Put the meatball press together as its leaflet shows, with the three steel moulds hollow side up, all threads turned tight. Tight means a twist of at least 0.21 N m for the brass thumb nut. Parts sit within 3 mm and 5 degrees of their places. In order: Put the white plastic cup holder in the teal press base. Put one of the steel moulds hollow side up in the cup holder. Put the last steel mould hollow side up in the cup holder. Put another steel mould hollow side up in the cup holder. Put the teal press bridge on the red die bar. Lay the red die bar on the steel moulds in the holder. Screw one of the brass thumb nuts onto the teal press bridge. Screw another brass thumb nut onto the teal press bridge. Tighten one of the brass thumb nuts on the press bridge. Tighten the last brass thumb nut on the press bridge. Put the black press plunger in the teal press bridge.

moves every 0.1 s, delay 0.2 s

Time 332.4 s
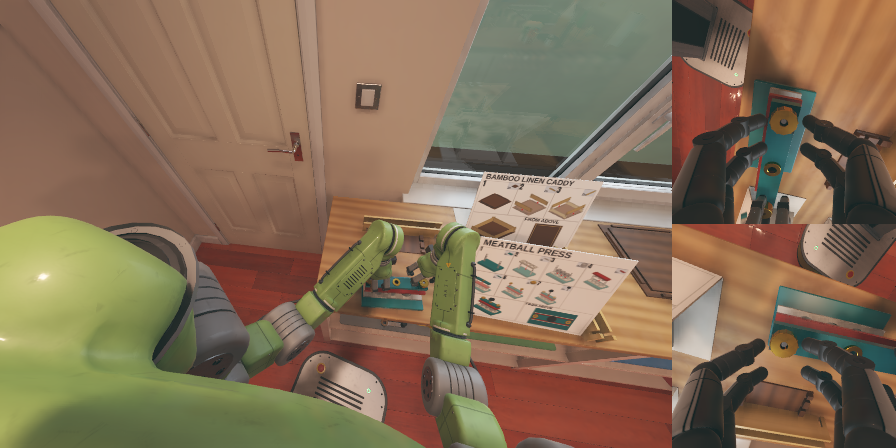C554 R570681325497600506408500460040t519472647i518528647m482528647r482472647e554638249 L532681325507600502468500595039t519528646i518472646m482473647r482528647e472636275

R495499491500439500500 L492500504500437500500
R497499490500438500500 L491499503501438500500
R499499490500438500500 L490499501500438500500
R500499491500439500500 L491500499500438500500
R502500491500439500500 L491500497500438500500
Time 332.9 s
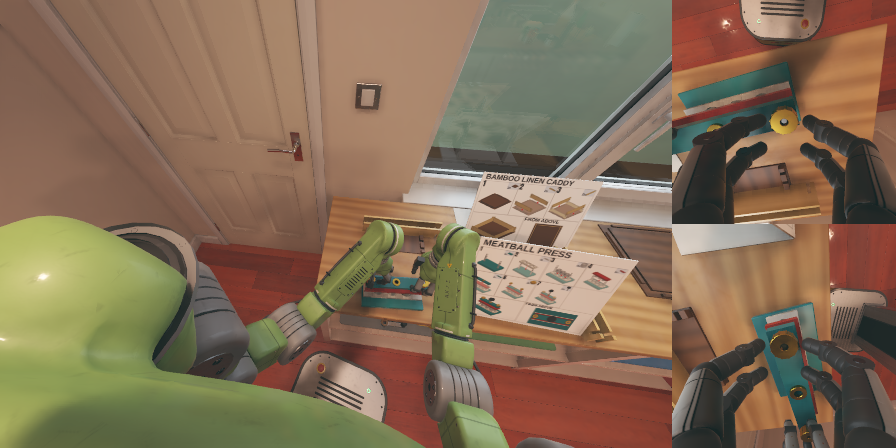C554 R567681321493600500494500400040t519472647i518528647m482528647r482472647e554633247 L528681328501600507401500514039t519528646i518472646m482473647r482528647e472639275

R504500492500438500500 L492500495500438500500
R506499493500439500500e500479498 L493499493500439500500e501503501
R506499494500442500500 L494499492500442500500
R504499496500463500500 L496499495500463500500
R501500497500485500500
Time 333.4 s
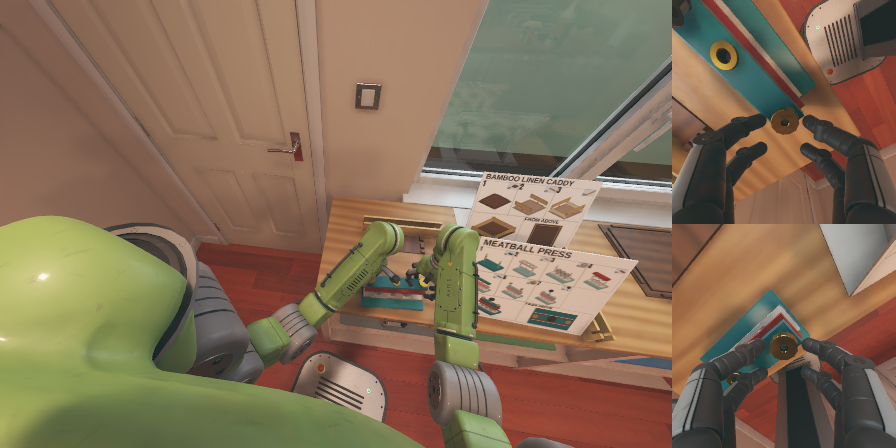C554 R570682317496600494586500448040t519472647i518528647m482528647r482472647e554626246 L524681326494600504443500418039t519528646i518472646m482473647r482528647e472642275

L499500499500498500500
hold
hold
Rt500503500i500497500m500497500r500503500 Lt500498500i500502500m500503500r500497500
Rt500509500i500491500m500492500r500509500 Lt500493500i500508500m500508500r500492500
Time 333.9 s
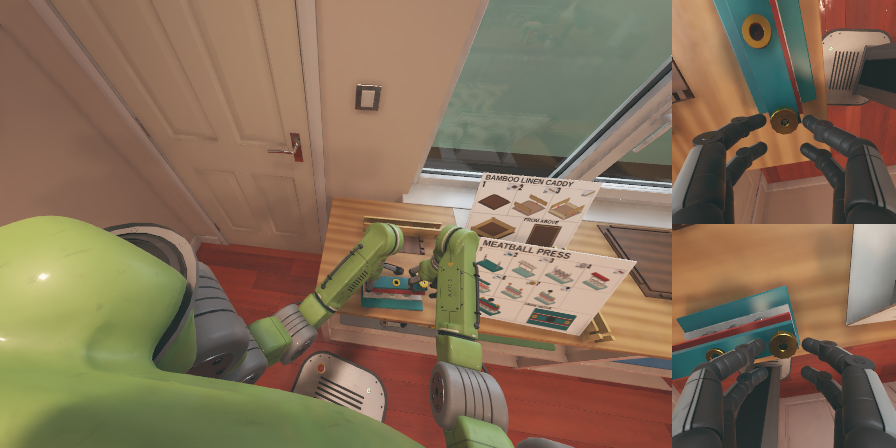C554 R570682317498600493595500469040t519472647i518528647m482528647r482472647e554625246 L524682326494600503463500407039t519528646i518472646m482473647r482528647e472643275

Rt500512500i500488500m500488500r500512500 Lt500489500i500512500m500512500r500488500
Rt500503499i500495499m500496499r500505499 Lt500489500i500511500m500507500r500489500
Rt500511495i500485494m500485494r500515494 Lt500495498i500510497m500509497r500491497
Rt500520491i500471486m500474487r500526487 Lt500485493i500524489m500521490r500480490
Rt500526487i500464480m500469482r500531482 Lt500476487i500536479m500531481r500471482
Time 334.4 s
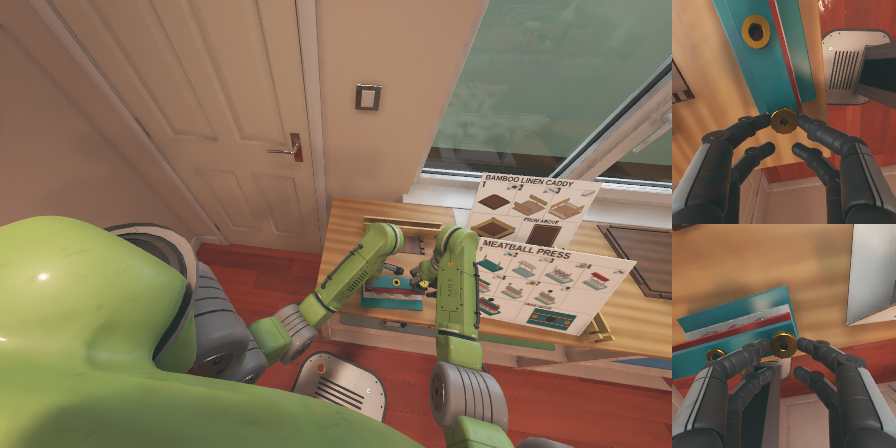C554 R570682317498600493595500469025t519479646i518521647m482516645r482484645e554625246 L524682326494600503463500407026t519521647i518479648m482484646r482515646e473643275

Rt500525488i500465481m500480489r500520488 Lt500475488m500525485r500476486
R499499500501504500500t500527488i500463481m500479489r500521489 L500499499500504500500t500478491i500530486m500515493r500485493
R497499501501524500500t500527488 L502498502500523500500t500485495i500521492m500506499r500494499
R494498503500545500500 L504499504500545500500t500487496i500518494m500504500r500497500
R494499505500556500500 L506499505500556500500t500484495i500523491m500508497r500493497
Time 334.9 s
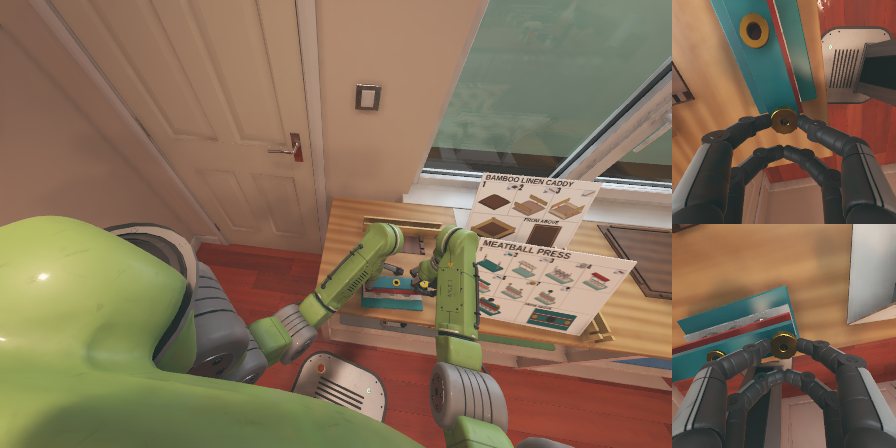C554 R570682317496600494586500449023t519481646i518520646m482505641r482495641e554626246 L524682327494600504444500417024t519520646i518480646m482494642r482506642e473642275

R494499506500558500500 L507499504500559500500t500481493i500527488m500512494r500488494
R496499507500558500500 L508499502500559500500t500478491i500530486m500516491r500485492
R498499508500558500500i500462479r500521487 L509499500500559500500t500476489i500534483m500518489r500482490
R499499508500559500500 L509499498500559500500t500474487i500537480m500521487r500479487
R501499508500559499500 L508499497500559500500t500473487i500538479m500522486r500478486
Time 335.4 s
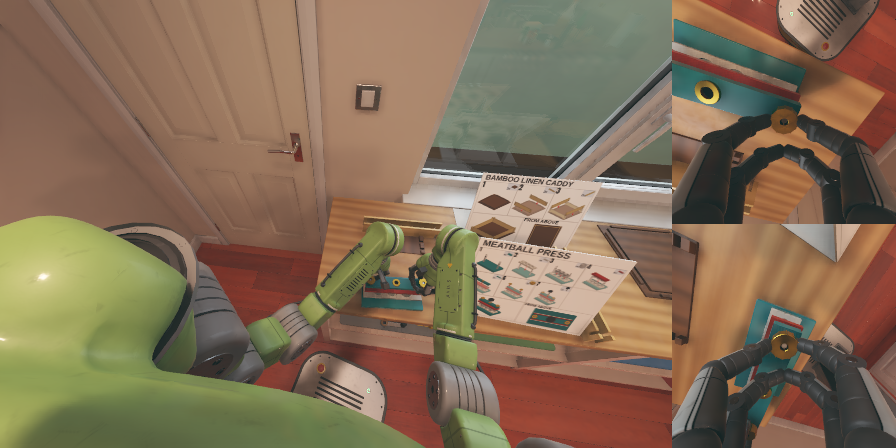C554 R567682321493600499511500401023t519481646i518520646m482505641r482495641e554631247 L528682328499600507400499497024t519520646i518480646m482495642r482506642e473641275

R503499507500559499500 L508499495500559500500
R504499507501558500500 L507499494499558500500
R505499506501558500500 L505499493499559500500
R507499504500558500500 L504499492500559499500
R507499503500559500500 L502499491500559499500
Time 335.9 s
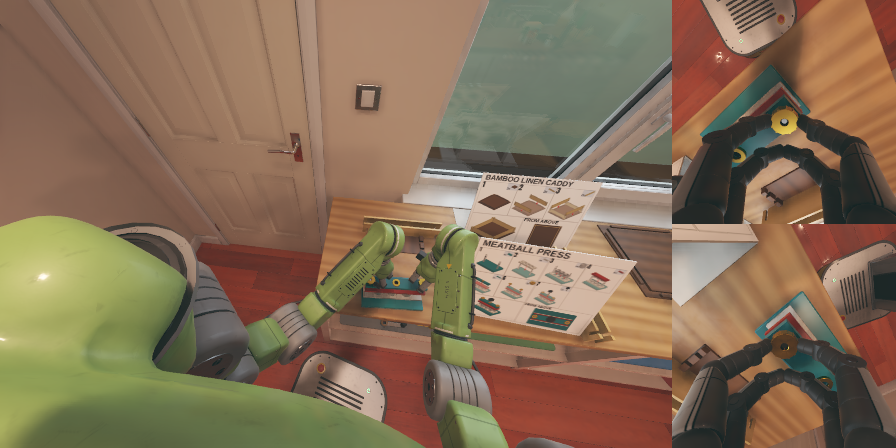C554 R569682325496600506420500441023t519481646i518520646m482505641r482495641e554636248 L532682326505600503447500585023t519520646i518480646m482495642r482505641e472639275

R508499501500559500500 L500499491500559500500
R508499499500558500500 L498499491500558500500
R507499498500558500500 L496499491500558500500
R507499496500558499500 L495499492500559500500
R506499495500559500500 L493499493500559500500
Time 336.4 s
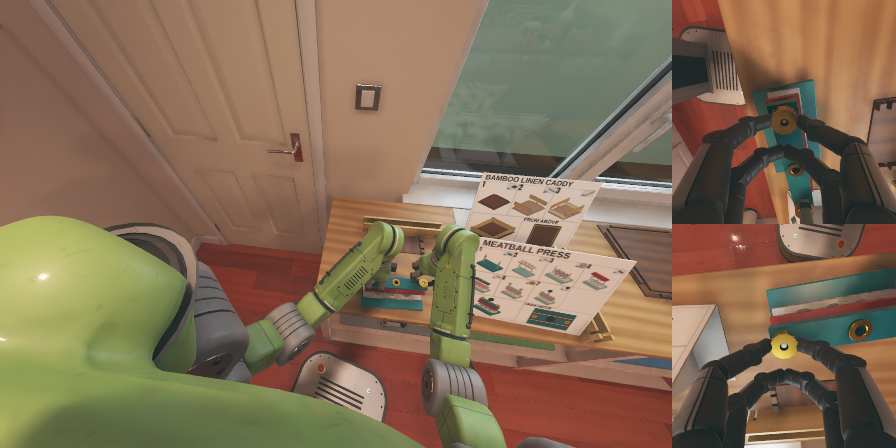C554 R574682325502600506408500540023t519481646i518520646m482505641r482495641e554639249 L532682322506600497547500588023t519520646i518480646m482495642r482505641e471636274

R504499493500559500500 L492499495500559500500
R503499492500559500500 L491499497500559500500
R501499492500559500500 L491499499500560500500
R500499492500559500500 L491499500500560500500
R498499492500558500500 L491499502500559500500
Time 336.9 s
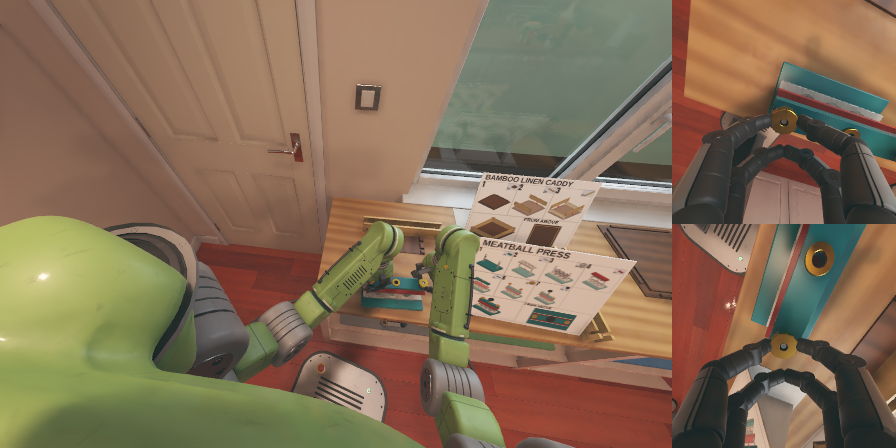C554 R576682322507600501488500599023t519481646i518520646m482505641r482495641e555641249 L528682320500600493600500502023t519519646i518480646m482495642r482505641e470631274

R496499492500558500500 L491499504500559500500
R495499493500558500500 L493499506500559500500
R494499494500555500500 L494499506500555500500
R496499497500536500500 L496499504500535500500
R498499499500515500500 L498499502500514500500
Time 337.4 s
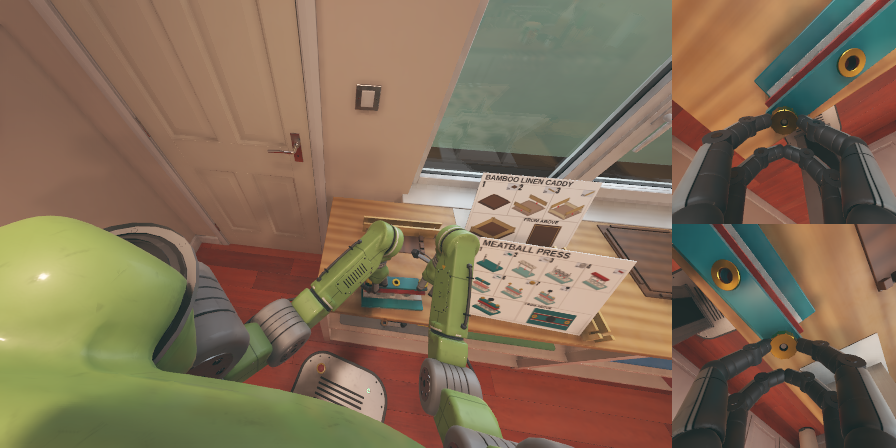C554 R575682318505600495578500562023t519481646i518519646m482505641r482495641e555643250 L524682322494600496553500415023t519520646i518480646m482495642r482505641e470625274

hold
hold
R500499500500497500500t500521491i500471486m500484491r500516491 L500499499501497500500t500479491i500530486m500517490r500483491
R500499501500494500500t500507498i500489497m500494498r500506498 L500499499501495500500t500493497i500511496m500506497r500494497
R501499501500491500500t500499500i500501500m500501500r500499500 L500499499500491500500t500501500i500499500m500499500r500501500
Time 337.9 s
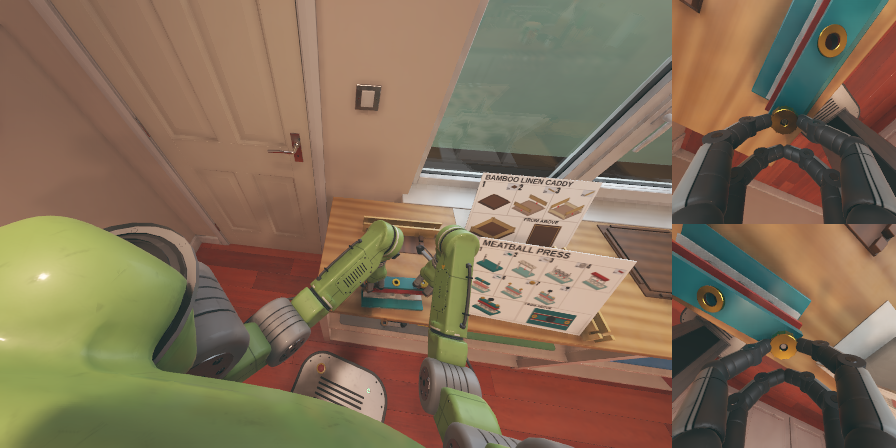C554 R574682317504600494586500552023t519481646i518520646m482505641r482495641e555643250 L524682322493600497543500410023t519520646i518480646m482495642r482505642e470625273

R501499501500485500500t500499500 L501499498500484500500t500501500m500499500r500501500
R502499502500469500500t500499500i500502500m500501500r500499500 L503499496500467500500t500501500i500498500m500499500r500501500
R504500504500454500500t500499500i500502500m500502500r500498500 L505500494500450500500t500501500i500498500m500498500r500502500
R504500506500446500500t500495499i500505500m500508501r500492501 L506500494500440500500t500505500i500495500m500492501r500508501
R503499507500445500500t500492499i500507500m500515503r500484503 L507499495501438500500t500508500i500494500m500484503r500515503
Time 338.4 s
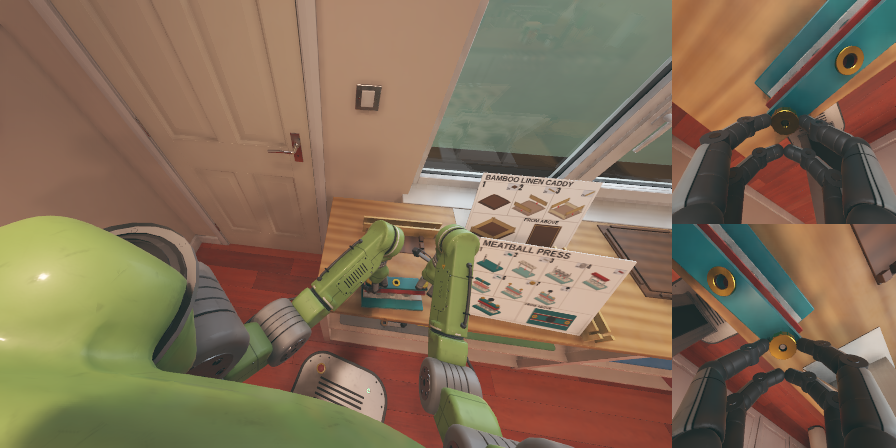C554 R575682319506600496556500583029t519477647i518522646m482508642r482492642e555642250 L525682321495600494579500438029t519523647i518478647m482492642r482508642e471627273

R500499507500445500500t500494500i500505500m500516504r500484504 L508499497501438500500t500505500m500484503r500516503
R499499506500445500500t500499500m500512503r500488503 L509500500500438500500t500501500m500488503r500512503
R497499506501445500500r500493501 L508500502500438500500m500493502r500507502
R496499507501445500500t500502500m500504500 L507500503500438500500
R495499506500445500500m500502500r500498500 L506499505501438500500t500499500m500498500r500502500
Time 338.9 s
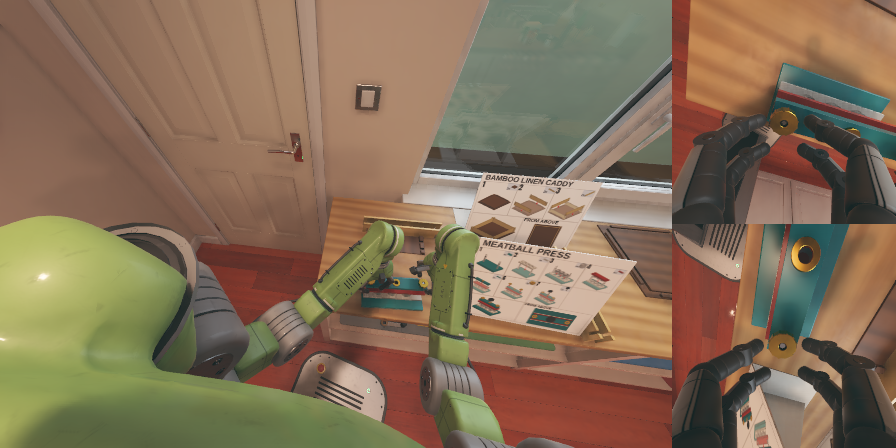C554 R576682323506600503462500592041t519471646i518528647m482525646r482474646e555641249 L530682320502600493590501543041t519529647i518472647m482474646r482526646e471633274

R494500504500445500500 L505499507501437500500
R493500503500445500500 L503499507500438500500r500501500
R492499502500445500500 L501500508500438500500
R491499500500445500500 L499500508500438500500
R491499499501445500500 L498499508501438500500
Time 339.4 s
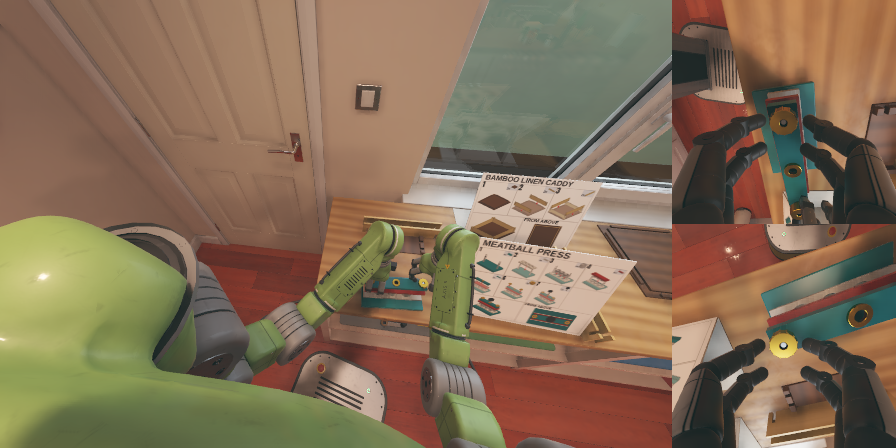C554 R573682326501600507402500519040t519472646i518528647m482527646r482473646e555639249 L532682324506600499502500600040t519528647i518472647m482472646r482528646e472638275

R491499497501445500500 L495499507501438500500
R492499496500445500500 L494499506500438500500
R493499494500445499500 L492500505500438500500
R494500493500445500500 L491500503500438500500
R495500492500445500500 L490499501501438500500
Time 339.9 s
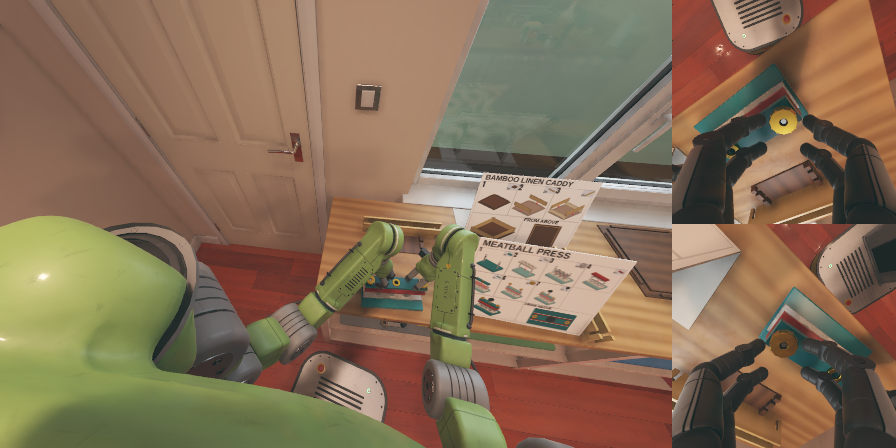C554 R568682324495600505430500429040t519472646i518528647m482527646r482473646e554637248 L530682328503600506412500547040t519528647i518472647m482472646r482528646e473641275

R497499492500445500500 L490499499501438500500
R498499491500445500500 L491500497500438500500
R500499491500445500500 L492500495500438500500
R502500491500445500500 L493500494500438500500
R503499493500448500500 L494499493500442500500
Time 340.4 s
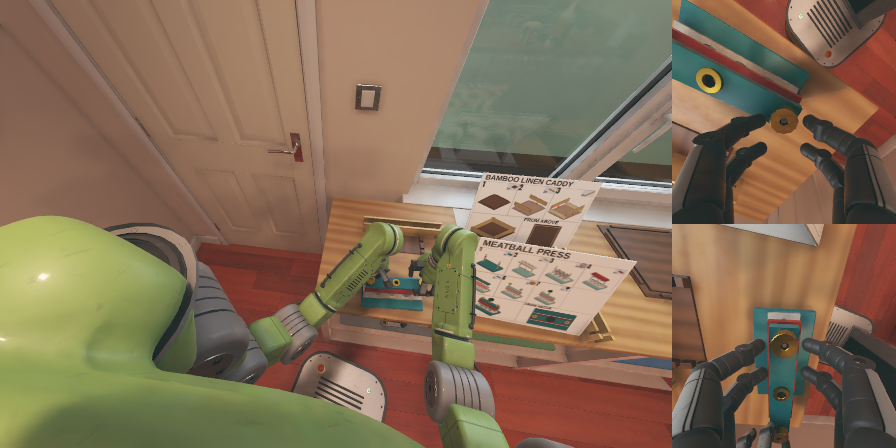C554 R567682320493600499520500402040t519472646i518528647m482527646r482473646e554633247 L525682328496600506419500442040t519528647i518472647m482472646r482528646e473643275

R502499495500466500500 L496499495500463500500
L498500497500486500500
hold
L500499499500500500500
hold
